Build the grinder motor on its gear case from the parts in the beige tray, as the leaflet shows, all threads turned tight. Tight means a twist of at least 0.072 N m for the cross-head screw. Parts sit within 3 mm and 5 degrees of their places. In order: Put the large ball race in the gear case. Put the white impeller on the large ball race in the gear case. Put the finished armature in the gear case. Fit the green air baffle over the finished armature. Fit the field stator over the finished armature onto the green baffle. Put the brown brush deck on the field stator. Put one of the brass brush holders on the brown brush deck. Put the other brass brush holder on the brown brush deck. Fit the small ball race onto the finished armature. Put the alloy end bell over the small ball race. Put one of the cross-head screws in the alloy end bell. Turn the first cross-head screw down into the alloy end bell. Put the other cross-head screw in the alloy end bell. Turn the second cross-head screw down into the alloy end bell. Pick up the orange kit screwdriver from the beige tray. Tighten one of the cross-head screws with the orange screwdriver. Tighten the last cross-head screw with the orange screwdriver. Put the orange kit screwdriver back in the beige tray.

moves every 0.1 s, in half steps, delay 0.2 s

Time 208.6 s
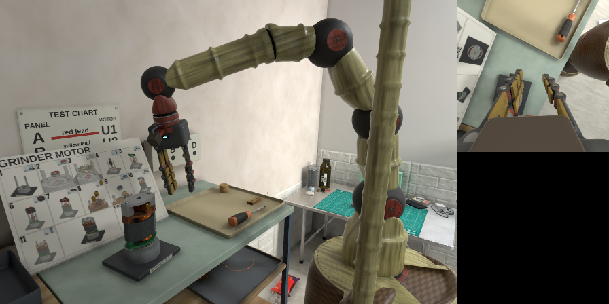C512 R467565437514598516598489484043e560474429

R529510515497442479500
R530510517498442477500
R527510516498440477500
R527512516495440476500
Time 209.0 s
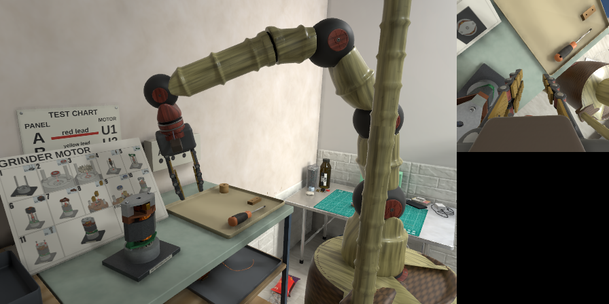C512 R472568441519596522593475528043e560474429

R529510515493442475500
R529510515494444472500
R527510516494444472500
R527512516492444473500
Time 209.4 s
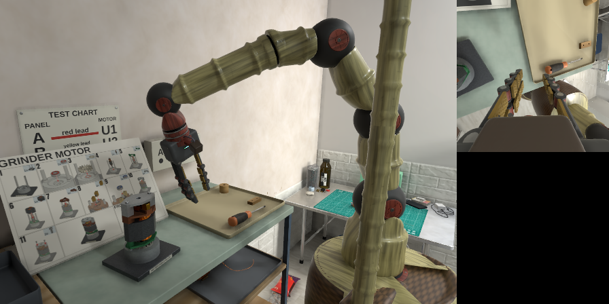C512 R478571444524593529567463564043e560474429

R529510515491444471500
R530510517491444471500
R530510517490446469500
R530512517489446468500
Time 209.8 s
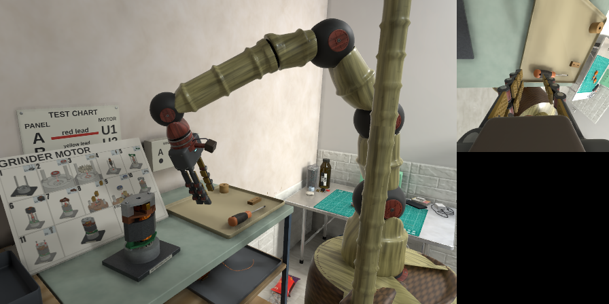C512 R483574447530589535527457586043e560474428

R530514517489446468500
R531514519487448467500
R535514519486450465500
R537516522486450465500
